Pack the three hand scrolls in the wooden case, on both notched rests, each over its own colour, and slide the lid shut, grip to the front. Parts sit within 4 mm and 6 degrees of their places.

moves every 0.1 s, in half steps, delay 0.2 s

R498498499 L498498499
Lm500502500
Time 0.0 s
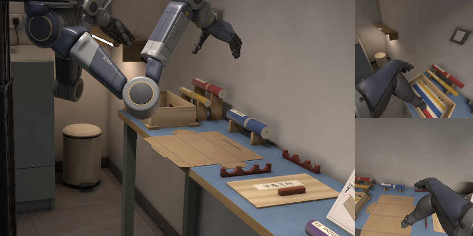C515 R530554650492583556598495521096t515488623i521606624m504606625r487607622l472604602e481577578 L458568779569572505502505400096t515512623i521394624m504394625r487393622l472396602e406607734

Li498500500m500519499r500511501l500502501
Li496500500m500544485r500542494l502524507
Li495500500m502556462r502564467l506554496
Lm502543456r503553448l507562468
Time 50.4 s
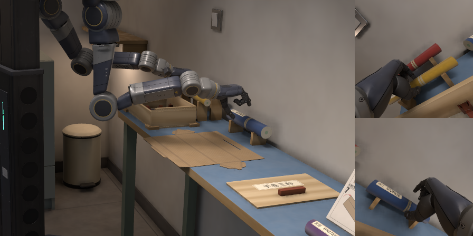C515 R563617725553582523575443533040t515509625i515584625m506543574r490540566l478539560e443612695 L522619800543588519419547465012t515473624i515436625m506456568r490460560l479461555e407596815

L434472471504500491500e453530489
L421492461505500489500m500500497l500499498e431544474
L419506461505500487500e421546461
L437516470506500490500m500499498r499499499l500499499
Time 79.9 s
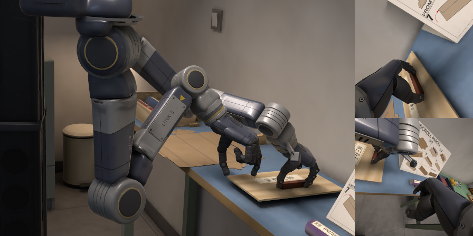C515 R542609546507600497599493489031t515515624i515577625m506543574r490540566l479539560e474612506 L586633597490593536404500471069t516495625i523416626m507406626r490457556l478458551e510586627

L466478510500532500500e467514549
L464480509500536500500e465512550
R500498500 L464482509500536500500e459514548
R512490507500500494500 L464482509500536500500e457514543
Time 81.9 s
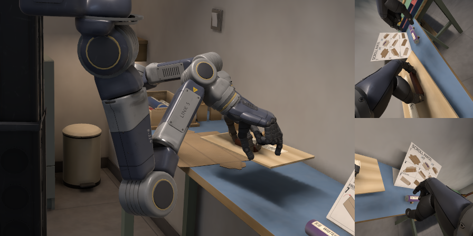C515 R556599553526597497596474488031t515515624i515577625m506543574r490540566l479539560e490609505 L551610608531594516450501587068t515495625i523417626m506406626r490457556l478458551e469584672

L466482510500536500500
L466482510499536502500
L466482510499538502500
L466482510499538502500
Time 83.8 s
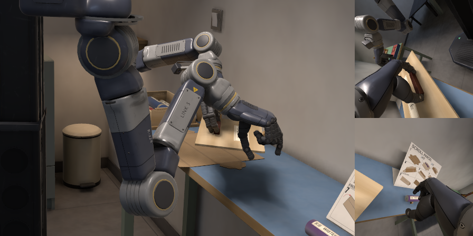C515 R556599553526597497596474488031t515515624i515577625m506543574r490540566l479539560e491609505 L532601614532594491522502598068t515494625i523417626m506406626r490457556l478458551e462574680

L499498497
hold
hold
B500503502
B499510506
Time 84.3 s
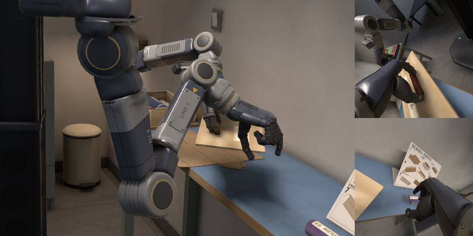C515 R556600552526597497596474488031t515515624i515577625m506543574r490540566l479539560e490609505 L532601614532594491522502598068t515494625i523417626m506406626r490457556l478458551e462574680

B498518510
B498525514
B497531518
B496538522
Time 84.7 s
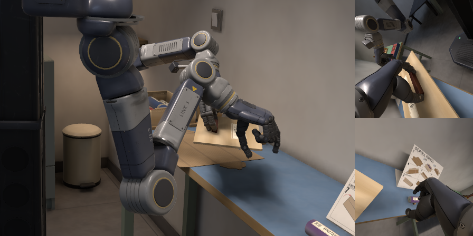C515 R555600559526597498596474490031t515515624i515577625m506543574r490540566l479539560e490609510 L529601620532594492520502598068t515494625i523417626m506406626r490457556l478458551e459574685

B495544525
B495548528
B495552531
B494557533
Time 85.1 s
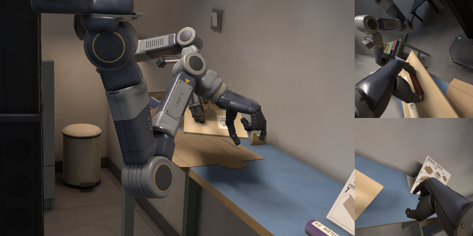C515 R550600585526597499597474497031t515515624i515577625m506543574r490540566l479539560e489609529 L520601644533594494513502599068t515494625i523417626m506406626r490457556l478458551e446574701

B493560535
B493562536
B493564537
B492565537
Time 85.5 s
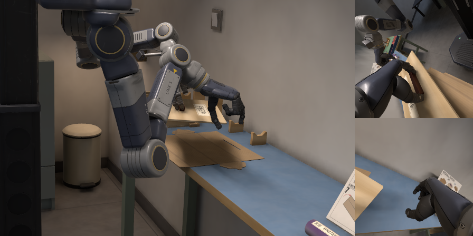C515 R540600622526597502596474508031t515515624i515577625m506543574r490540566l479539560e485609558 L504601677533594497502502600068t515494625i523417626m506406626r490457556l478458551e425574725

B492564538
B493563537
B493562536
Lt499477498m501520497 B493559534
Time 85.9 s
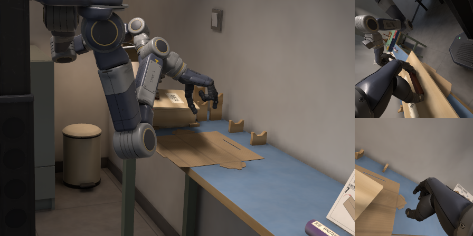C515 R524600661526597505595474519031t515515624i515577625m506543574r490540566l479539560e477609591 L482601712533594501490502600068t515494625i523417626m506406626r490457556l478458551e398574750

B494556533
B495552530
B495547527
B496542524
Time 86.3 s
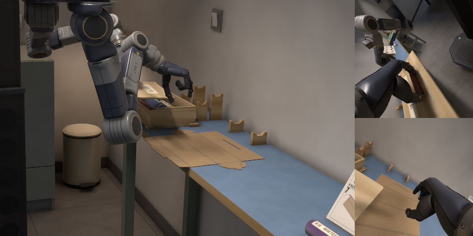C515 R506599694525597507592474529031t515515624i515577625m506543574r490540566l479539560e467609621 L458601741533594505480502598068t515494625i523417626m507405625r490457556l478458551e371574770

B496537522
B497530518
B498523513
B499516509
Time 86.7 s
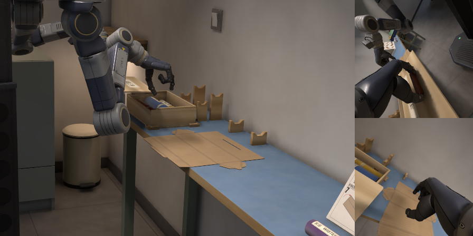C515 R491600716524597509590474535031t515515624i515577625m506543574r490540566l479539560e457609641 L440601759533594507473502596068t515494625i523417626m507405625r490457556l478458551e350574783

B499509506
hold
hold
L502512494
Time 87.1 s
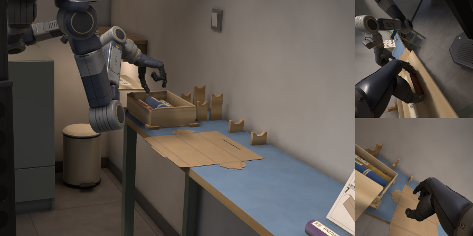C515 R486600724524597510589474538031t515515624i515577625m506543574r490540566l479539560e452609649 L434601765532594508470502595068t515494625i523417626m507405625r490457556l478458551e341574788

L503530493
L504552491
L505568487
L506562485e499524482
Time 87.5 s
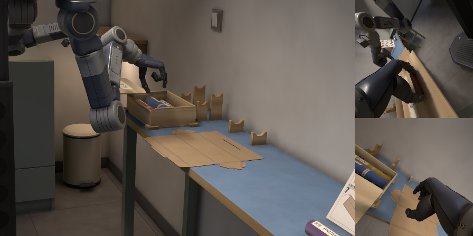C515 R486600723524597510589474538031t515515624i515577625m506543574r490540566l479539560e452609649 L435606763532594508470502595068t515494625i523417626m507405625r490457556l478458551e341576786

L505544487
L503526493
L500512496501502498500
L499504497
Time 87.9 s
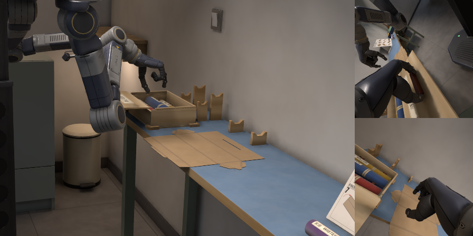C515 R486600723524597510589474538031t515515624i515577625m506543574r490540566l479539560e452609650 L437618761532594508470502595068t515494625i523417626m507405625r490457556l478458551e341581782

hold
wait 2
Lt500477499m499521498
L498498499
L496498500
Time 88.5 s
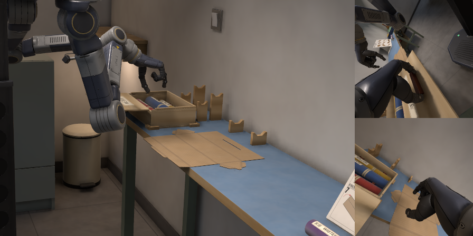C515 R486600723524597510589474538031t515515624i515577625m506543574r490540566l479539560e452609650 L437619761533594508471502596068t515494625i523417626m507405625r490457556l478458551e340582781

hold
L499498497
hold
hold
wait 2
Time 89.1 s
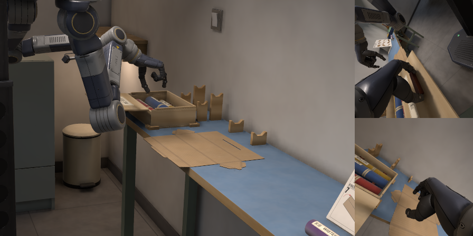C515 R486600723524597510589474538031t515515624i515577625m506543574r490540566l479539560e452609650 L436619761533594508471502596068t515494625i523417626m506405626r490457556l478458551e340582781

hold
L495498502500498500500
L493500508
L501500509
L512502507
L515502506
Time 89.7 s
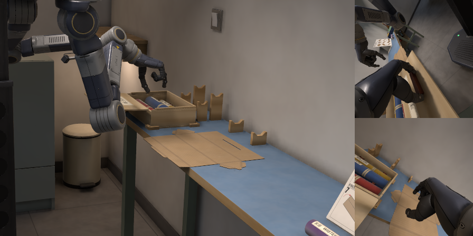C515 R486600723524597510589474538031t515515624i515577625m506543574r490540566l479539560e452609650 L435619763533594508470502595068t515494625i523417626m506405626r490457556l478458551e339582781

L514500503
L508498501
L504498500499500497500
hold
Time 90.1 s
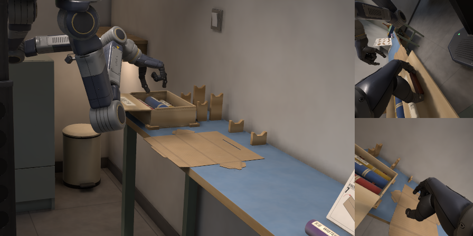C515 R486600723524597510589474538031t515515624i515577625m506543574r490540566l479539560e452609650 L439620764533594508470502595068t515494625i523417626m506405626r490457556l478458551e342582782

hold
hold
L502500494504496502500
L506502490506492502500
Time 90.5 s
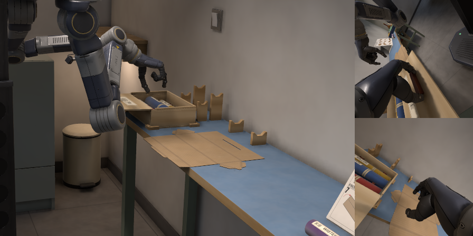C515 R486600723524597510589474538031t515515624i515577625m506543574r490540566l479539560e452609650 L439620764534594507470503595068t515494625i523417626m506405626r490457556l478458551e342582782

L511502489504492502500
L512500492500492500500
L508500497
L504500500496498498500
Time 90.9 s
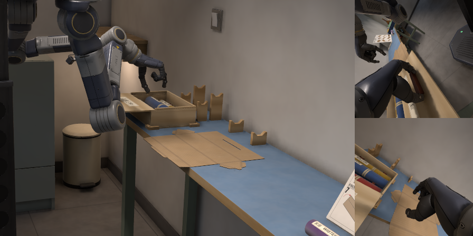C515 R486600723524597510589474538031t515515624i515577625m506543574r490540566l479539560e452609650 L441621763532594511465501594068t516494625i523417626m506405626r490457556l478458551e343583782

L505500504497502497500
L505498509499506497500
L507498509500506500500
L507498509500506500500
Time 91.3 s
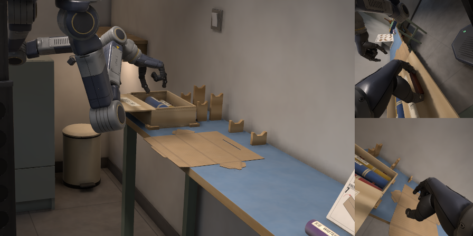C515 R486600723524597510589474538031t515515624i515577625m506543574r490540566l479539560e452609650 L442621764533594509465503594068t516494625i523417626m506405626r490457556l478458551e344584782

L505498504501504498500
hold
hold
hold
